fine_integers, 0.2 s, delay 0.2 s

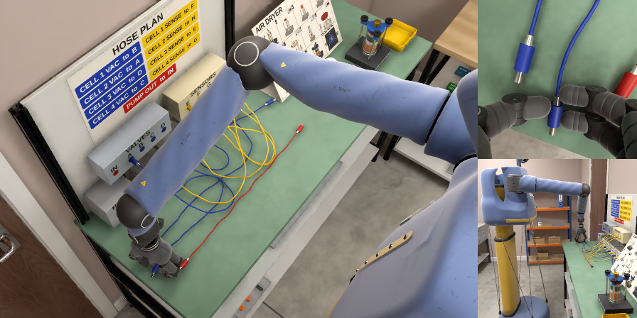R 632 264 2, 1 0 -100, -89 -46 0, 8, tips 0 -18 158, 15 11 160, -15 14 160. Base. Camera 115 464 1319, 39 -40 -83, -72 -70 0
63201,26379,196,26813,-16360,117,846,0,-1848,15835,1517,1061,16001,-1517,1436,15967,0,0,0

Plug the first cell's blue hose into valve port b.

63285,26442,2701,26600,-16702,89,0,0,-1148,15564,1517,551,15732,-1517,988,15791,10,5,-3
